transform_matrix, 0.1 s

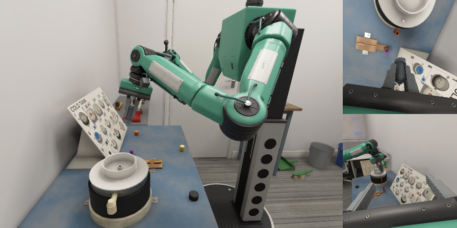R 515 -223 432, 44 89 -8, 88 -42 21, 110. L 589 296 248, 27 2 -96, 95 15 27, 17. Base. Camera 466 941 471, -5 -95 -32, -100 4 4
right matrix: -0.151 0.884 0.443 0.515 0.164 -0.419 0.893 -0.223 0.975 0.208 -0.081 0.432; gripper: 0.110
left matrix: -0.152 0.952 0.266 0.589 0.988 0.153 0.016 0.296 -0.026 0.266 -0.964 0.248; gripper: 0.017
base: 0.000 0.000 0.000

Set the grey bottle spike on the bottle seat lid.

right matrix: -0.152 0.884 0.443 0.515 0.164 -0.419 0.893 -0.223 0.975 0.208 -0.081 0.432
left matrix: -0.374 0.916 0.142 0.588 0.927 0.374 0.026 0.358 -0.029 0.142 -0.989 0.250; gripper: 0.012
